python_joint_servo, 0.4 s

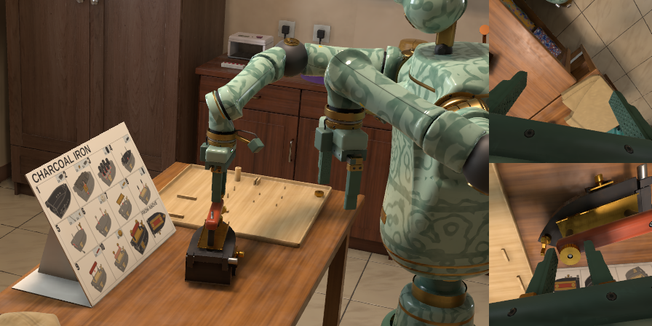R joints 102 8 -106 73 125 -90 101, 532 -17 944, 1 1 -100, 18 98 1, 36. L joints -18 96 50 131 -117 131 -163, 315 363 1117, 0 -1 -100, -30 96 -1, 110. Torso joints 325. Base. Camera 499 1714 1635, -1 -94 -33, -100 -1 6
right.servo_j([1.772, 0.139, -1.856, 1.281, 2.180, -1.573, 1.763])
right.gripper.move(0.036)
left.servo_j([-0.314, 1.676, 0.867, 2.287, -2.036, 2.284, -2.842])
left.gripper.move(0.110)
torso.move(0.325)
base.move(0.000, 0.000, 0.000)

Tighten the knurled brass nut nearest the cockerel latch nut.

right.servo_j([1.694, 0.158, -1.733, 1.280, 2.116, -1.675, 1.133])
right.gripper.move(0.038)
left.servo_j([-0.314, 1.675, 0.867, 2.287, -2.037, 2.285, -2.844])
